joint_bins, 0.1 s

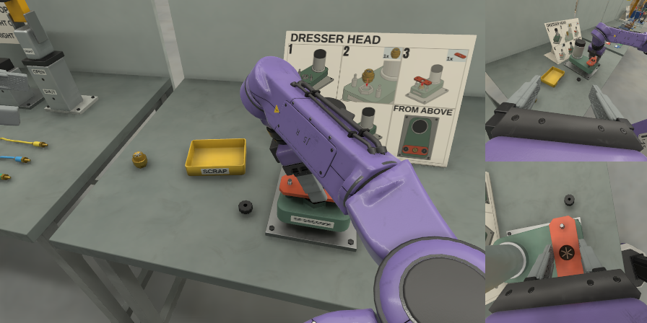R joints -40 120 -129 101 41 137 74, 476 -414 974, -4 -43 -90, -100 10 0, 49. L joints 144 67 77 125 112 46 -11, 427 70 1171, 48 -79 -38, -87 -50 -5, 94. Torso joints 611. Base. Camera 71 -366 1391, 73 16 -67, 16 -98 -7

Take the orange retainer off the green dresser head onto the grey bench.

130 129 128 127 128 130 126 111 128 128 128 128 128 128 128 255 128 128 128 128
